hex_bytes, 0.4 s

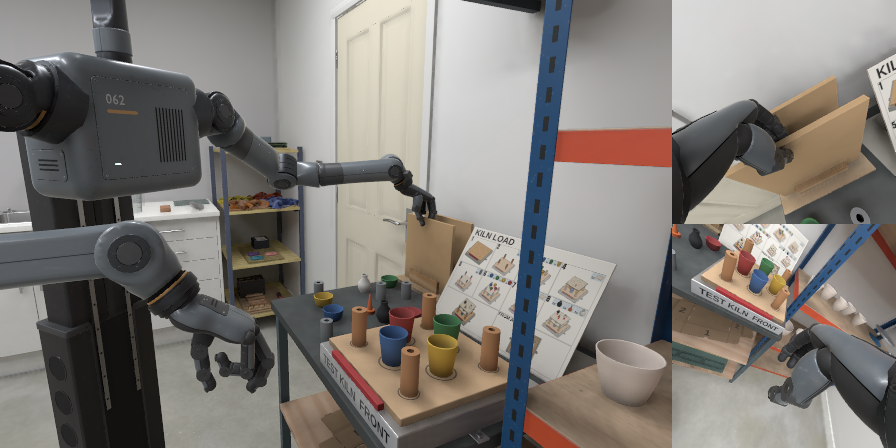R -146 323 481, -1 100 0, 99 1 16, 41, tips 17 18 124, 26 75 125, 6 75 125, -13 40 67. L 296 266 1261, 8 98 -19, -91 0 -41, 5, tips 17 -39 122, 25 -60 124, 6 -60 124, -13 -40 59. Base. Camera 498, 0 21 98, 100 0 0

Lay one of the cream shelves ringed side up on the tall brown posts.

800800800800800800B4C80183B7FD7FF7C57FD8007CB7FE80080080088E80E6DE8115FF803FFF8008008008008008008008008008007FA7F4800800800
